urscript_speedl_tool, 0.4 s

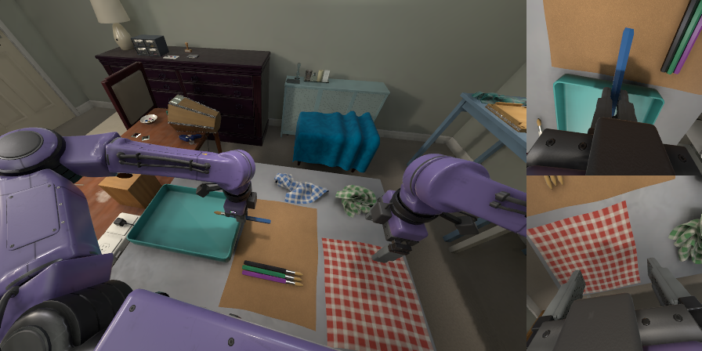R 277 419 174, 0 100 0, 23 0 97, 94. L -65 483 263, -1 100 1, -18 1 -98, 12. Base. Camera 591, 0 75 66, 100 0 0

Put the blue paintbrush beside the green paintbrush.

speedl(in_tool([0.000, 0.000, 0.000, 0.00, 0.00, 0.00]), a=5) # right
rq_move(0) # right
speedl(in_tool([0.118, 0.132, 0.005, 0.00, 0.00, 0.00]), a=5) # left
rq_move(230) # left
set_base([0.000, 0.000, 0.000])
